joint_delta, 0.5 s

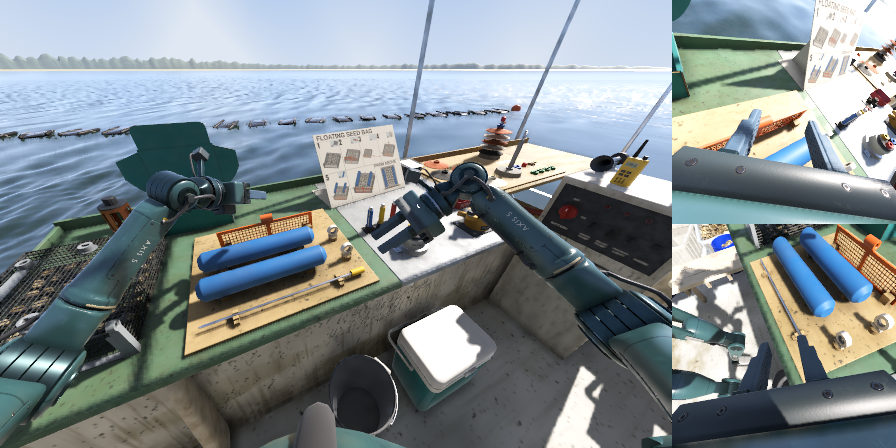R joints 56 41 -40 89 -75 86 -60, 498 -132 168, -5 77 -64, 99 13 8, 34. L joints 51 32 -30 93 -135 61 20, 664 183 204, 80 -36 -48, -31 -93 19, 56. Torso joints 398. Base. Head -4 35. Camera 117 -6 484, 82 -6 -57, -7 -100 0

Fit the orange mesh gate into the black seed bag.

R570365393273400556311500 L570414402417282613708500 B500500500
